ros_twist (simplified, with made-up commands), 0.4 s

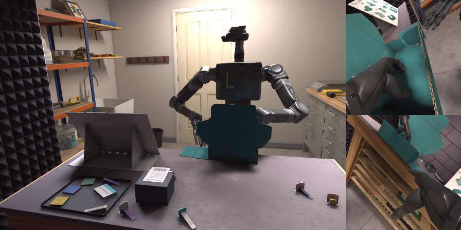R 314 -185 857, 32 13 -94, 86 37 34, 96, tips 15 -12 123, 26 140 102, 4 152 104, -18 145 98, -35 115 94. L 514 34 917, 1 0 -100, -36 93 0, 57, tips 15 -11 125, 24 -83 126, 7 -83 125, -10 -40 66, -21 -39 59. Base. Camera 1679 75 1414, -92 -30 -24, -30 95 -4

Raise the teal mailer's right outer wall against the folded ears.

right_twist: {linear: {x: 0.003, y: 0.012, z: -0.023}, angular: {x: 0.00, y: 0.00, z: -0.26}}
right_gripper: {position: 0.096}
right_thumb: {thumb_x: 0.000, thumb_y: 0.000, thumb_z: 0.000}
right_index: {index_x: 0.001, index_y: 0.009, index_z: -0.009}
right_middle: {middle_x: 0.000, middle_y: 0.000, middle_z: 0.000}
right_ring: {ring_x: 0.000, ring_y: 0.000, ring_z: 0.000}
right_little: {little_x: -0.002, little_y: 0.010, little_z: -0.009}
left_twist: {linear: {x: 0.000, y: 0.000, z: 0.000}, angular: {x: 0.00, y: 0.00, z: 0.00}}
left_gripper: {position: 0.060}
left_thumb: {thumb_x: 0.000, thumb_y: 0.000, thumb_z: 0.000}
left_index: {index_x: 0.000, index_y: 0.000, index_z: 0.000}
left_middle: {middle_x: -0.004, middle_y: 0.001, middle_z: 0.000}
left_ring: {ring_x: 0.000, ring_y: 0.000, ring_z: 0.000}
left_little: {little_x: 0.000, little_y: 0.000, little_z: 0.000}
cmd_vel: {linear: {x: 0.000, y: 0.000}, angular: {z: 0.000}}
